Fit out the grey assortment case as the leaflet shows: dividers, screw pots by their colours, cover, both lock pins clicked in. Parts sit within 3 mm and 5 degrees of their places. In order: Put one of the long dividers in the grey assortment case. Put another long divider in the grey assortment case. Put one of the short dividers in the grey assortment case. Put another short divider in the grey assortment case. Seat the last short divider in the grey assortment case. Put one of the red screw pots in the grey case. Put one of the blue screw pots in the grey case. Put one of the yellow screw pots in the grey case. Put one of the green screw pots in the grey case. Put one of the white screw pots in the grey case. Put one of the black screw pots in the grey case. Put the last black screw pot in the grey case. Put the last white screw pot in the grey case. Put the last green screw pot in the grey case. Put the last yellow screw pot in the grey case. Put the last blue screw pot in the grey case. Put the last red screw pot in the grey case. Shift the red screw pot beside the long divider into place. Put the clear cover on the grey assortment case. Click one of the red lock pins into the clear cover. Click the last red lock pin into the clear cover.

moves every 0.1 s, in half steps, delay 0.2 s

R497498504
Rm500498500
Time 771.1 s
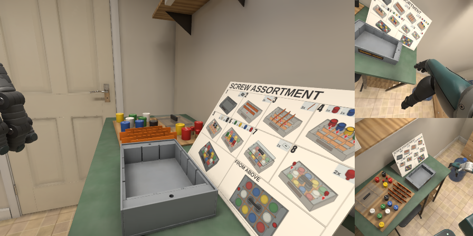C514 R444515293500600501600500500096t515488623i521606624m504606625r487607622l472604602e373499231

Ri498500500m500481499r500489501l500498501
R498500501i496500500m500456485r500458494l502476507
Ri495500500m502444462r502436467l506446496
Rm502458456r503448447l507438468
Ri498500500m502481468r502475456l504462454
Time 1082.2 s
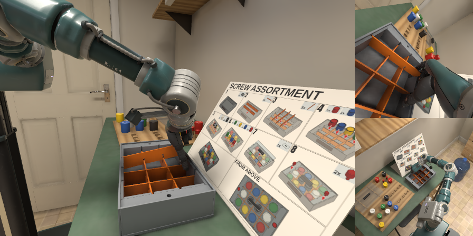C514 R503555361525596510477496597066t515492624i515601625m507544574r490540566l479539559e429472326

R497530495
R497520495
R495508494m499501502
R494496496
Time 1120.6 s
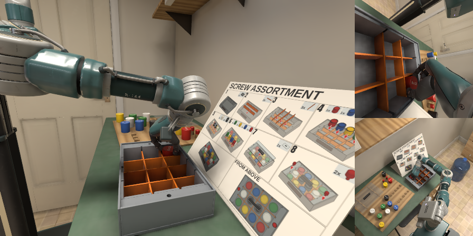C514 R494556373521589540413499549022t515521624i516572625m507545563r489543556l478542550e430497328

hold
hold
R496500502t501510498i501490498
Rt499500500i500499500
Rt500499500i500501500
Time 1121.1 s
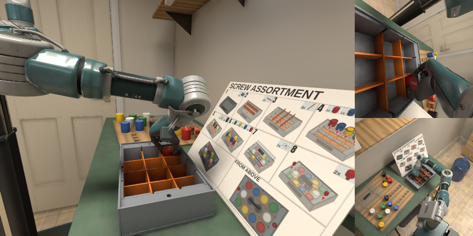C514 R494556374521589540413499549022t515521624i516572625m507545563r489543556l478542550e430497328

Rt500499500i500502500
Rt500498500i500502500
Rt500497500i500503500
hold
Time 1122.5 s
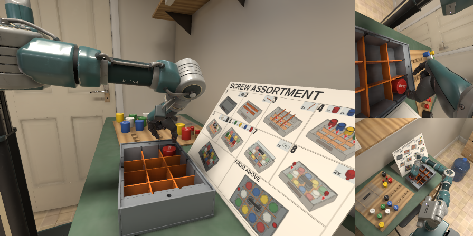C514 R490545383522591535416500554030t515516624i516578625m507544564r490542557l478541552e427493325

R450496600488522508500m500500506l501500502
R450496600489520510500m500501504r500500504l500500502
R450498600489520510500
R452500601488520511500m500500502r500500502l500500502
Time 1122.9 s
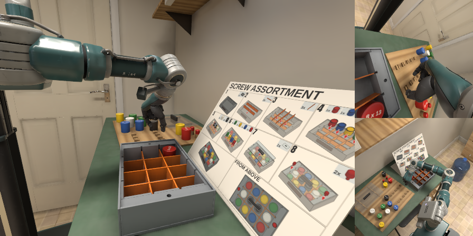C514 R480544402520595523425500566029t515516624i516577625m507543573r490541563l478540556e429493327

R451498599489522510500r500500502
R451498599490522512500l501500502
R451498599490522512500r500499501e537510546
R451498599490520512500e538514553
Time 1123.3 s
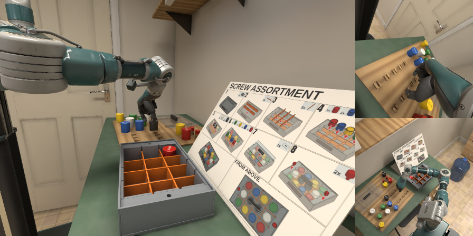C514 R470544423514598512436500577029t515516624i516577625m507543574r490541565l478540558e435497334

R453498598490520512500l500500501e538514557
R453502598491522513500
R453506598493522513500
R459516582494518510500
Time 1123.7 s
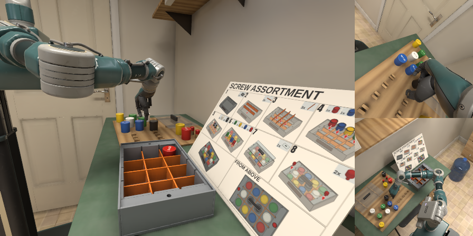C514 R461544443506600504448500585029t515516624i516577625m507543574r490540566l478539559e443500346

R470528556496512506500
R484526531497508504500
R490514512
hold
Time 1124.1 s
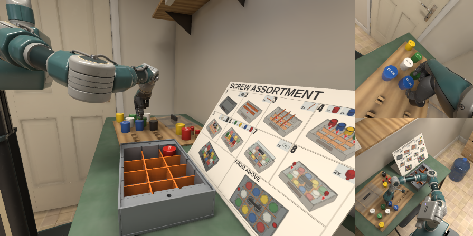C514 R454549455500600500456500590029t515516624i516577625m507543574r490540566l478539559e447504356

hold
R498500501
hold
hold
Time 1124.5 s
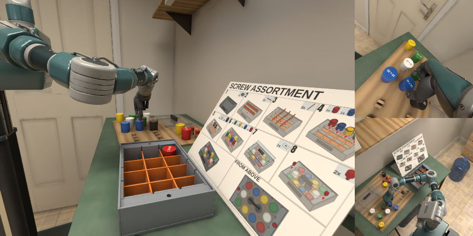C514 R454549455500600500457500590029t515516624i516577625m507543574r490540566l478539559e447504356

R498500501
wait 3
R498508501t500496500i500504500
R497518499
R496524500t500497500
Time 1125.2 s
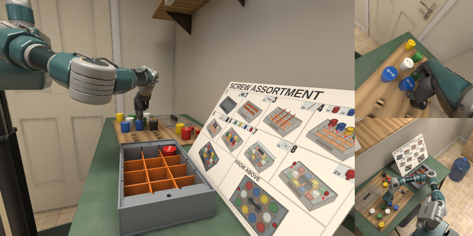C514 R454550455500600500457500590030t515516624i515578625m507543574r490540566l478539559e447505356

R496522500
R498514501
hold
hold
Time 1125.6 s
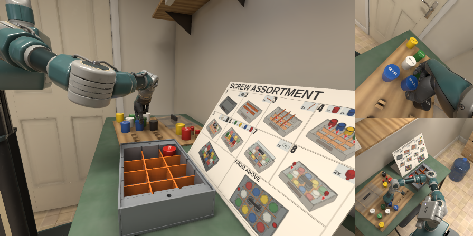C514 R454554455500600500457500590034t515513624i515581625m507543574r490540566l478539559e446506356

hold
hold
hold
R496498500
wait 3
Rt500506500i500495500
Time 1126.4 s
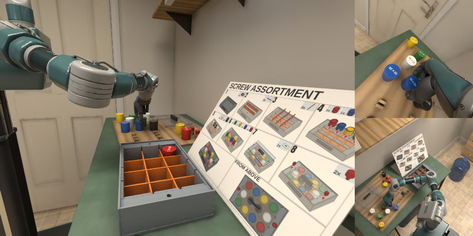C514 R454554455500600500457500590034t515513624i515581625m507543574r490540566l478539559e446506356

hold
Ri500495500
Rt500504500i500496500
Ri500496500
R496498502t500499500i500496500
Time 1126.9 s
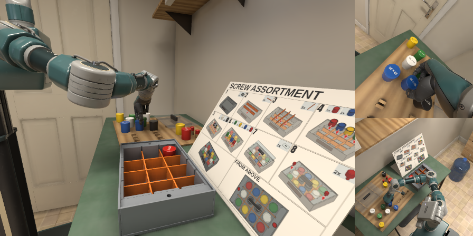C514 R454554455500600500457500590025t515519624i515575625m507543574r490540566l478539559e446506356

Rt500502500i500497500m500500499
Rt500507499i500494499m500500497r500500498l501500498
Rt501513498i501491498r500500497
Rm500500497l501501497
R498484501t501513498i501489498m500500497r500500497
R498458501m500500497r500500497l501500498
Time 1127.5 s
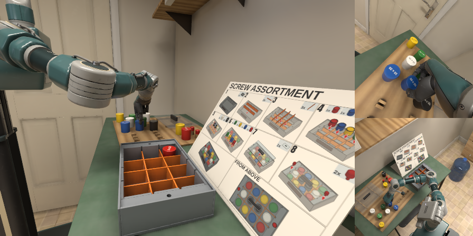C514 R454554455500600500457500590024t515520624i515574625m507543571r490540563l479540557e446506356

R503432492502502499500m500500497l500500498e505468488
R511418477500506500500t500511498m500500497r500500497l500500498e501460475
R522428451500510500500e488462454
R535456424500516500500i501488498m500500497r500501497l500501498e472470436
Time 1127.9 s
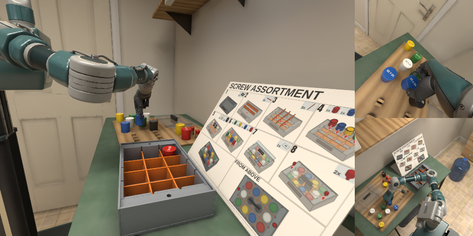C514 R455543453500600500458500591023t515520624i515574625m507543568r490540560l479540554e447501353

R541482405500520500500e458478422
R545494399499522503500e455476424
R546498400498522501500m500501498r500501498l500501498
R547498402500522500500
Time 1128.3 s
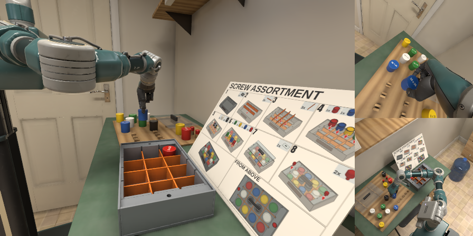C514 R464537435500600501470499595023t515520624i515574625m507543565r490541558l478541552e439495339

R545500403500520500500
R546500400500520500500m500501499r500502499
R546500400498522501500
R546498400497522499500
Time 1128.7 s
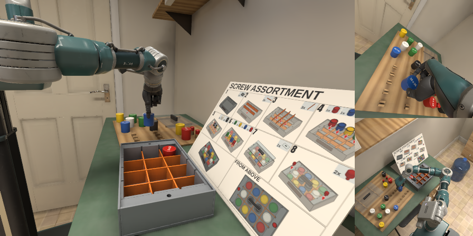C514 R474537414500600501485499599024t515520624i515574625m507545563r490542556l478542551e430491327

R547498402499522498500
R546498400500522500500
R546498400500522500500
R546498400500520500500
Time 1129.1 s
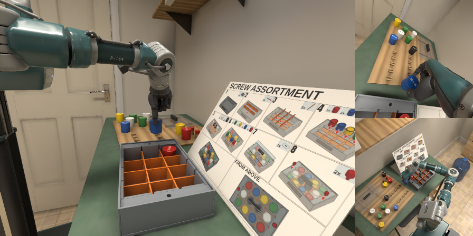C514 R485537393500600501501499600024t515520624i515574625m507545563r490543556l478542551e422487320

R546500400497520499500
R546500400497522499500
R541504414499520498500
R531512433500514500500
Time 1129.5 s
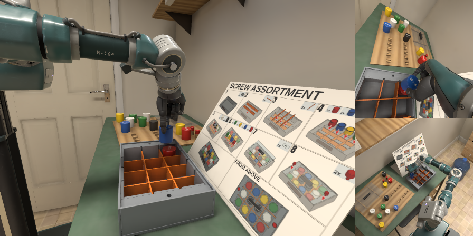C514 R495538372500600501516500599024t515520624i515574625m507545563r490543556l478542551e418485317

R518512460500508500500
R507506483
hold
R495498503497500499500
